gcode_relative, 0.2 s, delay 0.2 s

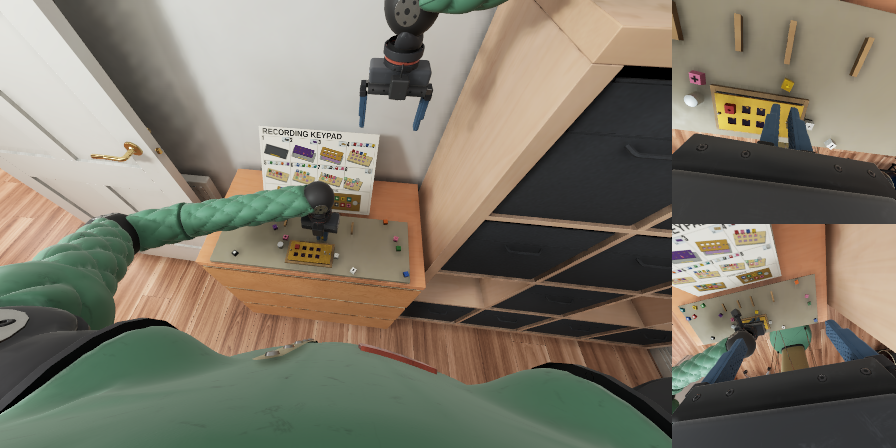R 638 -61 460, 0 0 -100, 0 -100 0, 110. L 547 97 75, 0 0 -100, -8 -100 0, 13. Camera 133 9 804, 54 5 -84, 10 -100 0

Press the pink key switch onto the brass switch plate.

T1 G91 G1 X-0.7 Y-0.7 Z0.3
T2 G91 G1 X11.4 Y-54.9 Z0.3 A0.1 B-0.3 C-3.0 S12.7
